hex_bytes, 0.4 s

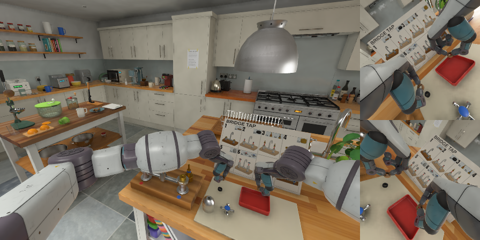R 348 532 526, 0 100 0, 10 0 99, 5, tips 24 39 133, 27 74 135, 9 55 81. L 196 529 587, 0 100 0, -67 0 -74, 4, tips 25 -40 133, 27 -74 135, 9 -55 81. Base. Head 23 22. Camera 618, 0 38 93, 100 0 0

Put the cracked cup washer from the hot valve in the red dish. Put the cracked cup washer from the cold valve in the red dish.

7DB7D0A30800800800FFF800800800800800800800800800835814803800800800FFF800800800800800800800800800800800800800800
